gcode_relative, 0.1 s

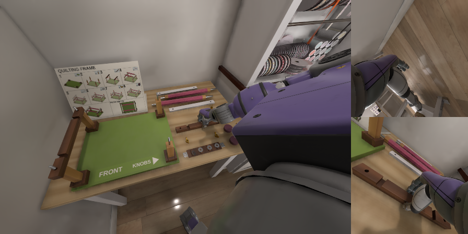R 354 -434 779, 0 0 -100, 91 -42 0, 22, tips 15 27 124, 23 64 126, 6 64 126, -10 40 61. L -195 246 483, -65 -65 -40, 31 -70 64, 96, tips 15 12 123, 21 -106 124, 4 -106 125, -13 -107 122. Base. Head -40 50. Camera 141 -50 1323, 49 -42 -76, -64 -76 0

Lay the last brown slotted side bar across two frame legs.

T1 G91 G1 X1.3 Y0.9 Z6.4 A0.0 B0.0 C0.5 S7.9
